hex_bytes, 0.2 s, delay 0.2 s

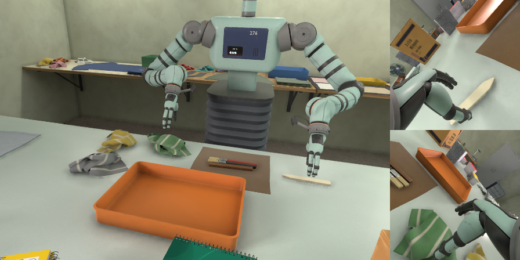R -84 352 960, -1 100 0, -24 0 -97, 81, tips 13 -10 103, 18 89 104, 3 90 105. L 397 417 744, 0 100 0, 28 0 96, 60, tips 12 -3 104, 18 -75 105, 4 -76 106. Base. Camera 470, 1 37 93, 100 -3 0

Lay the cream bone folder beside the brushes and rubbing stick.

8008008008008008000008008008008008008008008008008038057FC8008008004117FF80D8007FA7F28008008217F9800800800
